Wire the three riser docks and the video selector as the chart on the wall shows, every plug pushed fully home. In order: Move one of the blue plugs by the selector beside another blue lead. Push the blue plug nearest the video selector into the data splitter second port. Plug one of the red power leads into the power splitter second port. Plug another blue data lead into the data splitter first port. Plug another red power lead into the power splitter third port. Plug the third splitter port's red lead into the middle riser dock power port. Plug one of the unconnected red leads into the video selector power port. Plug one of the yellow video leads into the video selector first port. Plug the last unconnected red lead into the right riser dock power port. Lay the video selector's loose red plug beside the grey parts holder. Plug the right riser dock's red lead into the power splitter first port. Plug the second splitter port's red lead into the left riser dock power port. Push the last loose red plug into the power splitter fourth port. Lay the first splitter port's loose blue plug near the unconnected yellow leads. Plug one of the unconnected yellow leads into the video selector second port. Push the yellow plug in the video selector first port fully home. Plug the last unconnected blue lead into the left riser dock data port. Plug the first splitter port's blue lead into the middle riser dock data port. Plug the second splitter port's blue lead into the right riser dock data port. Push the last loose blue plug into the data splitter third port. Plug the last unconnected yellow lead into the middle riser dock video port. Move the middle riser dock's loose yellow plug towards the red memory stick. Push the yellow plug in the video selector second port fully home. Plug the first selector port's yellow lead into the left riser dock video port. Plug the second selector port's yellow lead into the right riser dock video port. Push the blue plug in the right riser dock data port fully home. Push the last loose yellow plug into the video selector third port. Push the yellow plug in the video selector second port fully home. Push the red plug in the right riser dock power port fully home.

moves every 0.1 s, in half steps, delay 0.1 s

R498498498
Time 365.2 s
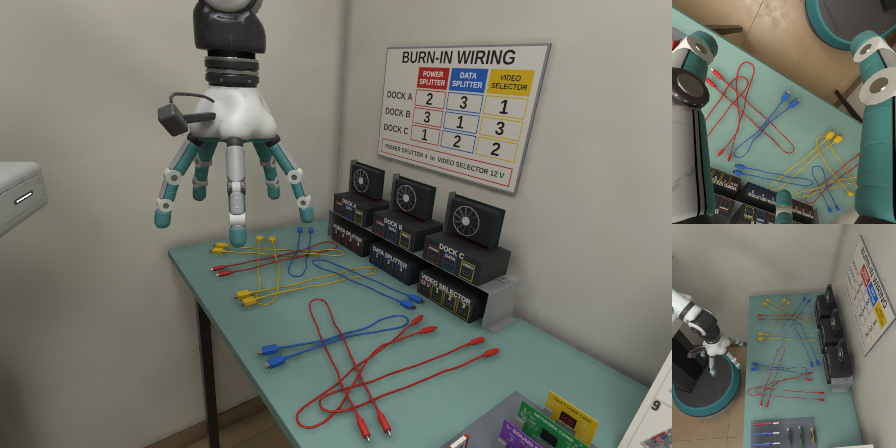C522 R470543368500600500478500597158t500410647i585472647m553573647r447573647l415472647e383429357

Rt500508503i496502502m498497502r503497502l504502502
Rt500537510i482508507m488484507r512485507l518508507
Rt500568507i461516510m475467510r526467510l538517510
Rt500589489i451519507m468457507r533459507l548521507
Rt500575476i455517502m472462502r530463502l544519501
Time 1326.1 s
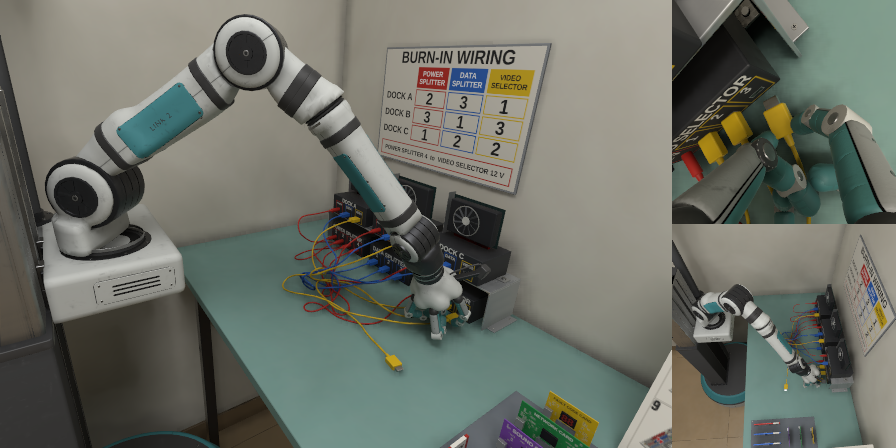C522 R568622427546585527426553459039t500528600i518499645m516522608r484522608l487496645e468496411

hold
hold
hold
R500498500498492500500
R500498500496486500500
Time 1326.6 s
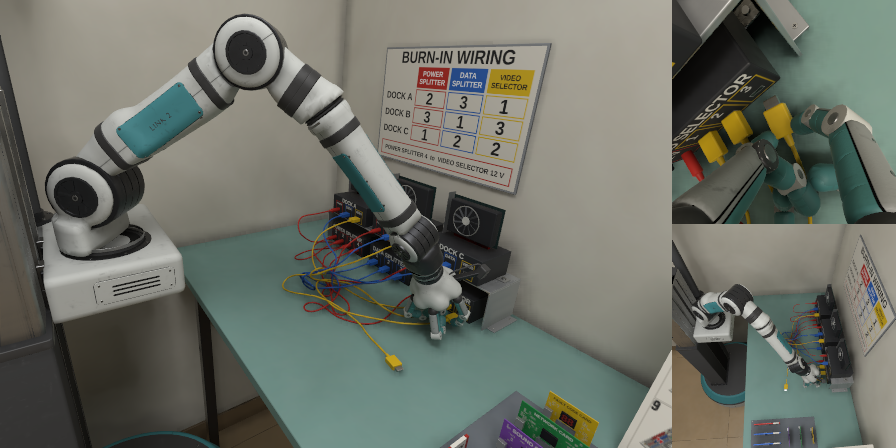C522 R568622427545585528426553458039t500528599i518499645m516522608r484522608l487496645e468496411

R502498500496484498500
R502498502494484498500
R502496502494484498500
R504496504496486496500
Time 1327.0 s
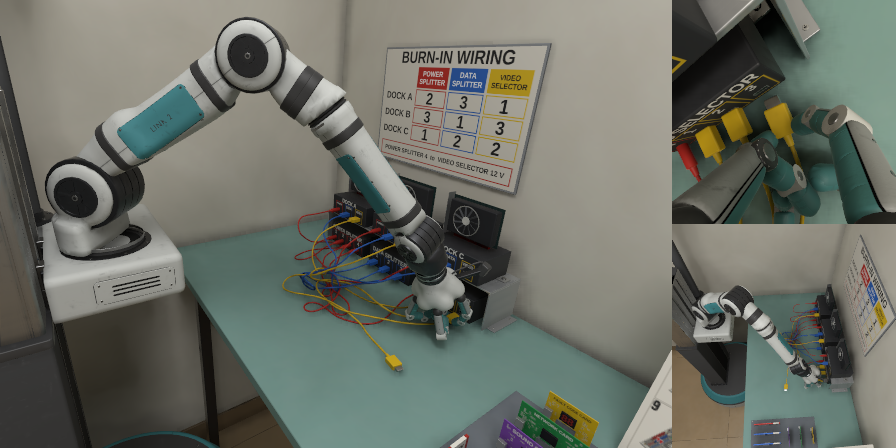C522 R568622427542586529433551447039t500528599i518499645m516522608r484522608l487496645e469497410

R504498504498492498500
R504498506
hold
hold
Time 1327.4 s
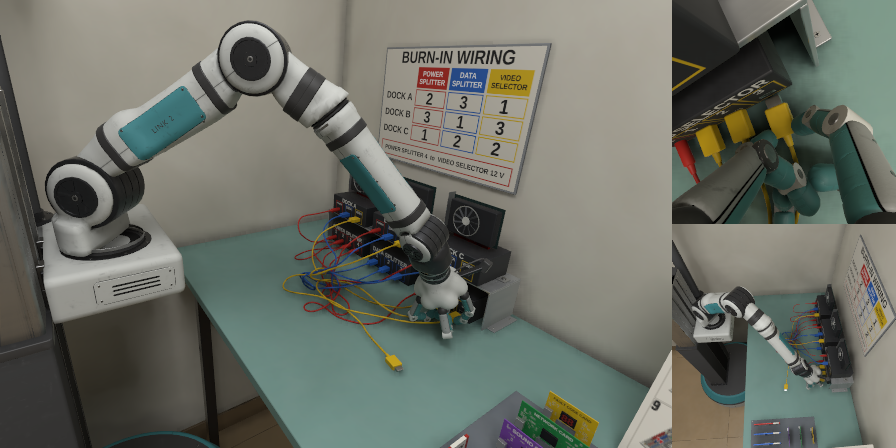C522 R570622428541586530436551443039t500528600i518500645m516522608r484522608l487495645e469498410

hold
hold
hold
hold
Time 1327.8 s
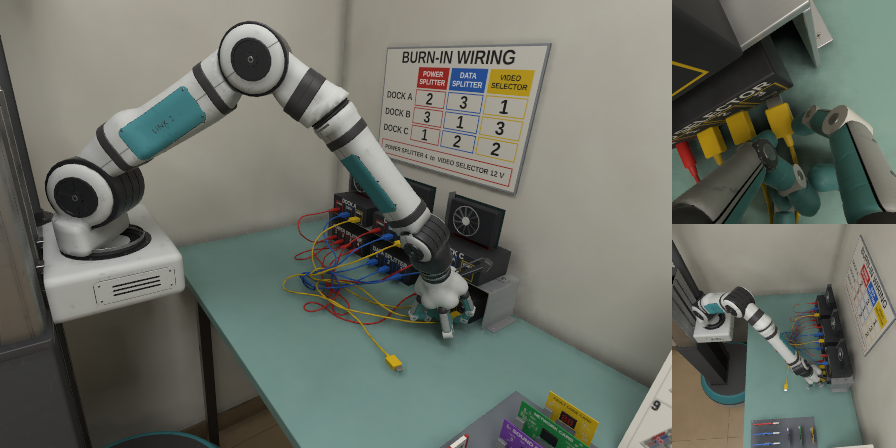C522 R570622428542586530436551443039t500528599i518500645m516522608r484522608l487495645e469498410

hold
hold
hold
hold
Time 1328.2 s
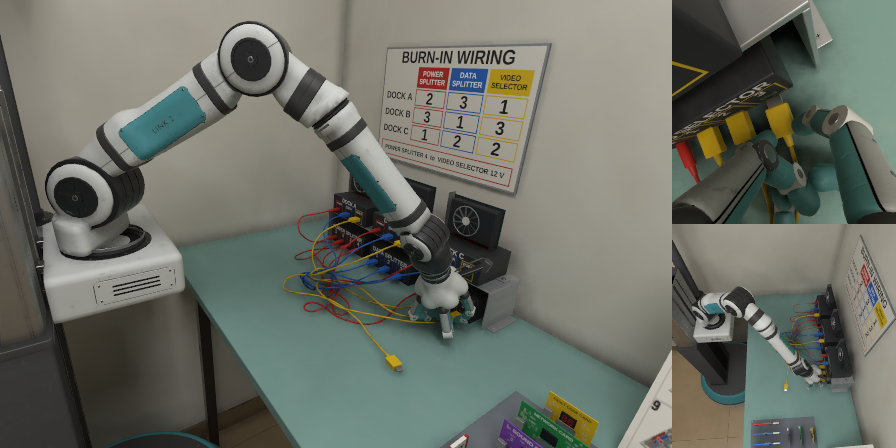C522 R570622428542586530436551443039t500528600i518500645m516522608r484522608l487495645e469498410

hold
hold
hold
R498496504
R498496506
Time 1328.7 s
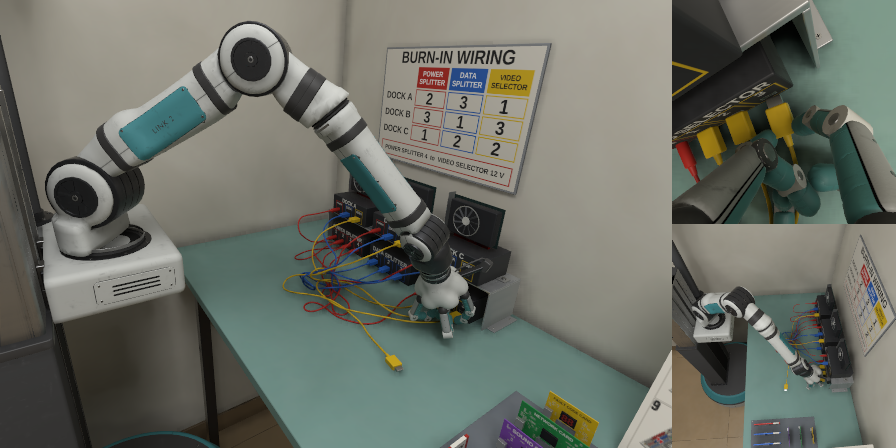C522 R570622429542586530436551443039t500528599i518500645m516522608r484522608l487495645e469498411

R500496506
hold
R500498500
hold
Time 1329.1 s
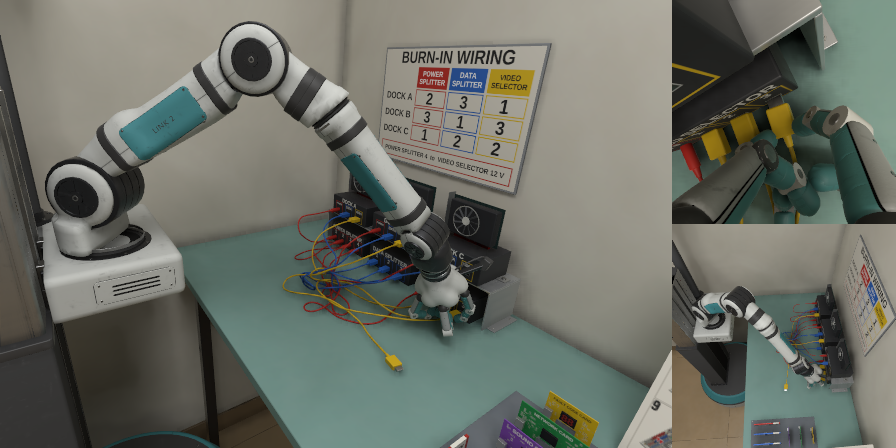C522 R570621429542586530436551443039t500528600i518500645m516522608r484522608l487495645e469498411

R500498500
hold
R500498502
hold
R502498502
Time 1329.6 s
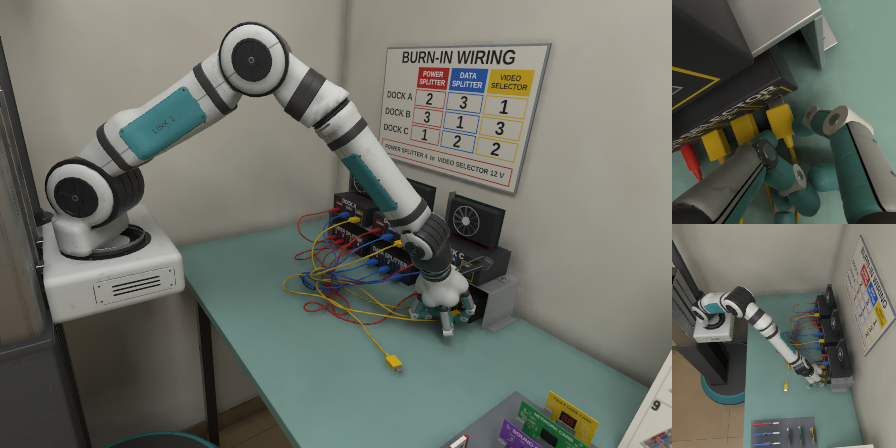C522 R570621430541586530436551443039t500528599i518501644m516522608r484522608l487495645e469498411

R502498502
R502498502
hold
hold
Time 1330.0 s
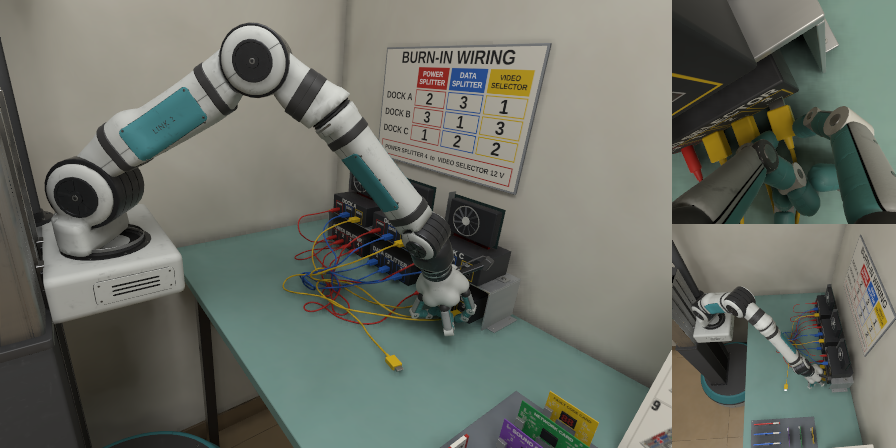C522 R571621430541586530436551443039t500528600i518502644m516522608r484522608l487496645e470499411

R502498500500494498500
R504498498502490494500
R506498498502488494500
R508496497502488494500
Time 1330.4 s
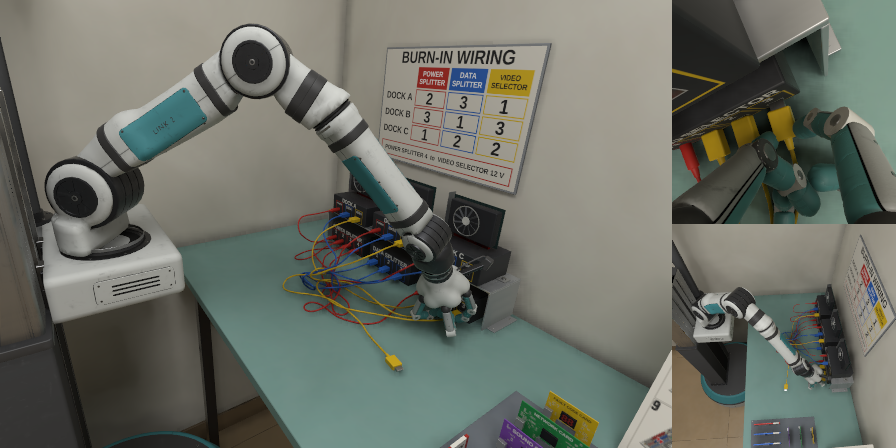C522 R571621429542585533441553439039t500528599i517503644m516522608r484522608l487497645e470499410

R510496499502492496500
R510496503504496496500
R508496505
R508496505502500498500
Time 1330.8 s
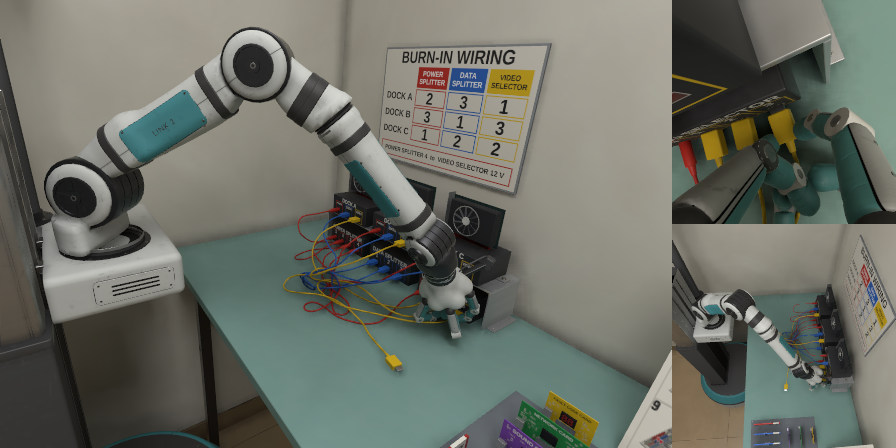C522 R572621429542583536444555438039t500528600i517503643m516522608r484522608l486500644e471500409

R506498504
hold
hold
hold
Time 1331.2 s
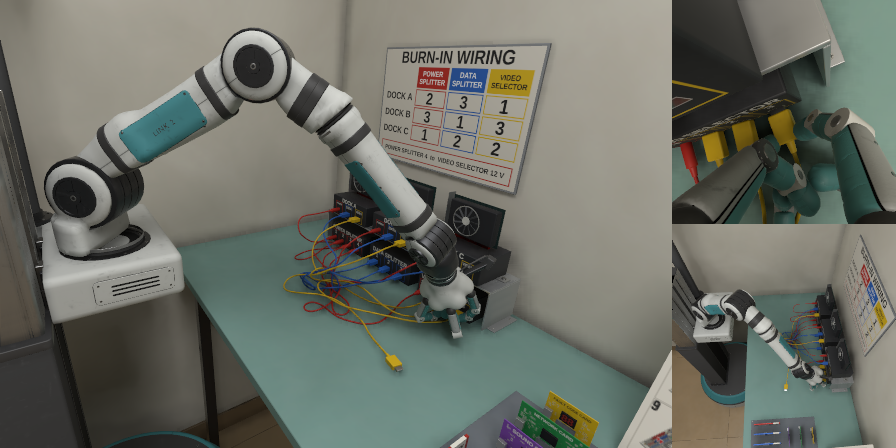C522 R573621430542583537445556438039t500528599i517504643m516522608r484522608l486501644e471500409

hold
hold
hold
hold
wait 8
